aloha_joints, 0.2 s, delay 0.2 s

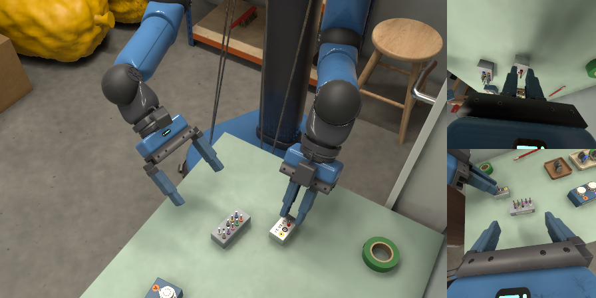R joints -23 32 67 45 -72 118, 608 167 83, 12 78 -62, 99 -15 0, 94. L joints 20 6 109 10 -86 -18, 549 342 46, 51 0 -86, 0 100 -1, 20. Torso joints 672. Camera 976 480 744, -53 -37 -76, -55 84 -2
[0.343, 0.101, 1.902, 0.177, -1.498, -0.310, 0.21, -0.395, 0.557, 1.173, 0.785, -1.257, 2.055, 1.00, 0.672]

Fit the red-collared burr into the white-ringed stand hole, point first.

[0.350, 0.138, 2.031, 0.180, -1.662, -0.286, 0.53, -0.395, 0.557, 1.173, 0.785, -1.257, 2.055, 1.00, 0.672]
